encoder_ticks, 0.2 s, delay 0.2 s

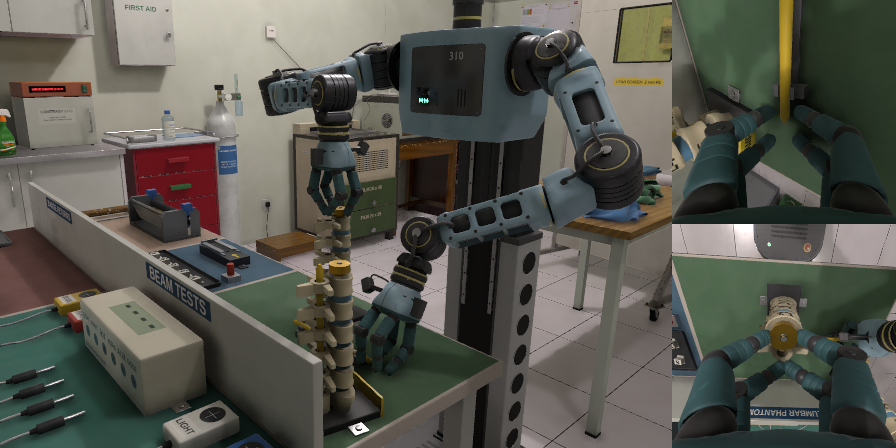R joints 76 22 -84 102 77 -93 -14, 415 -14 233, 1 1 -100, -7 100 1, 21, tips 19 -19 130, 19 19 130, -19 6 126, -19 -4 125. L joints 39 45 -79 97 19 -56 73, 494 195 24, 50 2 -87, -87 -4 -50, 19, tips 19 18 131, 19 -17 131, -19 -17 131, -19 17 131. Torso joints 817. Base. Camera 1064 781 484, -61 -74 -26, -77 64 0
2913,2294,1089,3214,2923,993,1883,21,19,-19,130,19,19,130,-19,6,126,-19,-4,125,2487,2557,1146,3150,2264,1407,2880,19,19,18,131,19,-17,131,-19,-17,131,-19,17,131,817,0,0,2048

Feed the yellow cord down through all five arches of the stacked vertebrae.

2894,2318,1111,3238,2916,971,2315,7,18,9,116,19,-21,104,-19,-19,108,-19,20,109,2486,2558,1146,3152,2263,1407,2880,19,19,18,131,19,-18,131,-19,-17,131,-19,18,131,817,0,0,2048
